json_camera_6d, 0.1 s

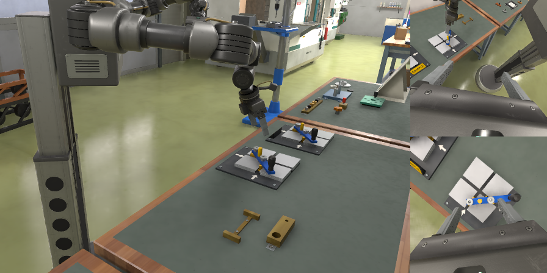R 197 -34 1225, 33 82 48, 31 38 -87, 84. L -36 -423 1483, -4 88 -46, -100 -5 -1, 110. Base. Camera 610, 4 -92 -40
{"right": {"position": [0.197, -0.034, 1.225], "rotation": [0.892, -0.433, 0.130, 0.312, 0.382, -0.870], "gripper": 0.084}, "left": {"position": [-0.036, -0.423, 1.483], "rotation": [0.034, -0.464, -0.885, -0.999, -0.050, -0.012], "gripper": 0.110}, "base": [0.000, 0.000, 0.000]}

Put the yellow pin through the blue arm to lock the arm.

{"right": {"position": [0.188, -0.059, 1.209], "rotation": [0.893, -0.431, 0.131, 0.312, 0.382, -0.870], "gripper": 0.090}, "left": {"position": [-0.036, -0.423, 1.483], "rotation": [0.034, -0.463, -0.886, -0.999, -0.050, -0.012], "gripper": 0.110}, "base": [0.000, 0.000, 0.000]}
